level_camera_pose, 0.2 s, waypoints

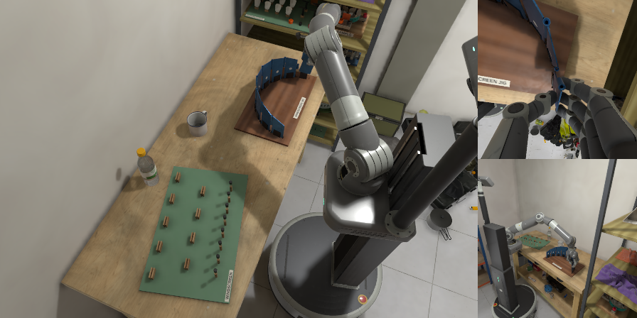R 336 1201 1359, -9 98 16, 22 -13 97, 0, tips 0 -11 175, 30 9 177, 0 9 177, -30 8 178. Base. Camera 1338, 0 83 55, 100 0 0
R584800590491598516522487597000t500500500i500500500m500500500r500500500 B500500500

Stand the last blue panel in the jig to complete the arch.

R583806590490598516521487597000t500516493i500491496m500494497r500490496 B501500500
